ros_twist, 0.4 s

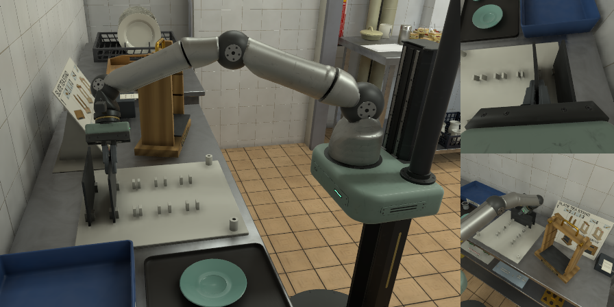R 722 -47 122, 2 61 -79, 100 -3 0, 6. Base. Camera 671 949 650, -24 -86 -45, -97 25 2

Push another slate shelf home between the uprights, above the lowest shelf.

twist: {linear: {x: -0.014, y: -0.007, z: 0.101}, angular: {x: 0.00, y: -0.04, z: -0.04}}
gripper: {position: 0.000}
cmd_vel: {linear: {x: 0.000, y: 0.000}, angular: {z: 0.000}}
